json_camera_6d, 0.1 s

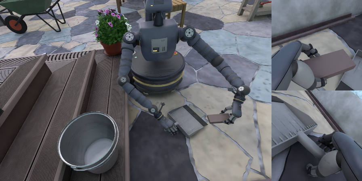R 274 306 1093, 32 79 52, 69 18 -70, 58, tips 20 19 124, 21 97 126, 4 88 124, -12 87 121, -25 85 110. L 608 189 975, -45 64 63, 5 -68 73, 54, tips 15 -12 124, 23 -81 125, 6 -80 125, -10 -43 56, -22 -41 51. Camera 1044, -9 -69 -72
{"right": {"position": [0.274, 0.306, 1.093], "rotation": [0.649, -0.581, 0.492, 0.690, 0.177, -0.702], "gripper": 0.058, "thumb": [0.020, 0.019, 0.124], "index": [0.021, 0.097, 0.126], "middle": [0.004, 0.088, 0.124], "ring": [-0.012, 0.087, 0.121], "little": [-0.025, 0.085, 0.110]}, "left": {"position": [0.608, 0.189, 0.975], "rotation": [-0.894, -0.358, -0.270, 0.053, -0.683, 0.729], "gripper": 0.054, "thumb": [0.015, -0.012, 0.124], "index": [0.023, -0.081, 0.125], "middle": [0.006, -0.080, 0.125], "ring": [-0.010, -0.043, 0.056], "little": [-0.022, -0.041, 0.051]}}

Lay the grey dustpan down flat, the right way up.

{"right": {"position": [0.272, 0.302, 1.091], "rotation": [0.648, -0.585, 0.488, 0.696, 0.193, -0.692], "gripper": 0.069, "thumb": [0.015, 0.005, 0.124], "index": [0.021, 0.091, 0.126], "middle": [0.004, 0.087, 0.125], "ring": [-0.012, 0.087, 0.121], "little": [-0.027, 0.090, 0.109]}, "left": {"position": [0.608, 0.188, 0.974], "rotation": [-0.893, -0.359, -0.271, 0.054, -0.683, 0.729], "gripper": 0.039, "thumb": [0.019, -0.048, 0.115], "index": [0.023, -0.062, 0.122], "middle": [0.006, -0.062, 0.119], "ring": [-0.010, -0.043, 0.056], "little": [-0.021, -0.041, 0.051]}}
